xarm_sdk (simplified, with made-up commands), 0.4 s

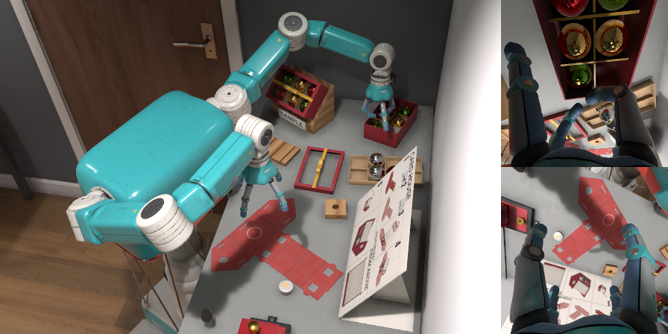R 351 38 267, 0 0 -100, 0 100 0, 126, tips 0 -73 123, 72 0 123, 0 72 123, -72 0 123. L 344 645 90, 8 -15 -99, 71 71 -5, 10, tips 0 11 111, 94 0 111, 0 -12 112, -94 0 111. Base. Camera 1026 -685 1341, -50 51 -70, 78 62 -9
right.set_servo_cartesian([351.1, 38.1, 266.8, -180.0, 0.0, -180.0])
right.set_gripper_position(850)
right.move_thumb(0.0, -72.6, 123.2)
right.move_index(72.4, 0.0, 123.3)
right.move_middle(0.0, 72.4, 123.3)
right.move_ring(-72.4, 0.0, 123.3)
left.set_servo_cartesian([343.8, 645.5, 89.7, -177.0, 9.4, 135.4])
left.set_gripper_position(65)
left.move_thumb(0.0, 11.3, 110.6)
left.move_index(93.7, 0.0, 110.8)
left.move_middle(0.0, -11.7, 111.6)
left.move_ring(-93.7, 0.0, 110.8)
base.move(0.0, 0.0, 0.0)

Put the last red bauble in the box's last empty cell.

right.set_servo_cartesian([351.6, 37.9, 266.6, -180.0, 0.0, -180.0])
left.set_servo_cartesian([402.4, 589.2, 95.8, -179.1, 5.6, 120.7])
left.set_gripper_position(68)
left.move_thumb(0.0, 11.8, 110.7)
left.move_index(96.0, 0.0, 108.5)
left.move_middle(0.0, -12.0, 111.7)
left.move_ring(-96.5, 0.0, 108.0)
